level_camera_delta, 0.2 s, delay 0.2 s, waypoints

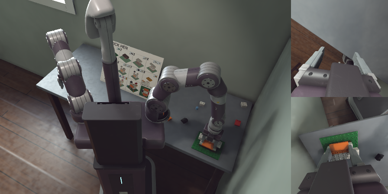R 351 1173 700, 0 100 0, -87 0 49, 56. L -485 1152 1102, 0 100 0, 100 0 1, 94. Base. Camera 1252, 0 75 66, 100 0 0

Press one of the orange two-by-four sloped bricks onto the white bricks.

R499507500500500500490 L500500500 B500500500
